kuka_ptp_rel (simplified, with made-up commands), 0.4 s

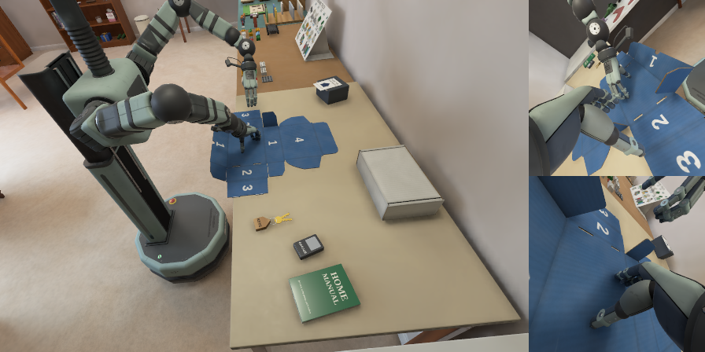R joints 114 20 44 109 15 9 -61, 478 -10 793, 2 2 -100, 58 81 2, 76, tips 13 -7 104, 18 82 106, 3 82 104, -10 85 102. L joints 135 24 14 93 -15 -47 -77, 495 151 905, -10 -1 -99, -10 99 0, 76, tips 12 10 103, 17 -78 105, 3 -78 105, -11 -78 102. Torso joints 639. Base. Camera 549 -844 1462, -2 69 -72, 99 -7 -9

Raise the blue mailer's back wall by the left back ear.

R: PTP_REL {A1 0.03, A2 0.01, A3 0.01, A4 0.06, A5 0.02, A6 0.05, A7 0.02}
R: GRIP(75.2)
L: PTP_REL {A1 -20.55, A2 -5.73, A3 12.97, A4 -32.18, A5 -0.19, A6 -17.60, A7 10.23}
L: GRIP(52.3)
L: SET_thumb({thumb_x 0.0, thumb_y -12.1, thumb_z 0.4})
L: SET_index({index_x 0.4, index_y 7.6, index_z 0.1})
L: SET_middle({middle_x 0.0, middle_y 6.5, middle_z 0.0})
L: SET_ring({ring_x 0.0, ring_y 6.7, ring_z 0.1})
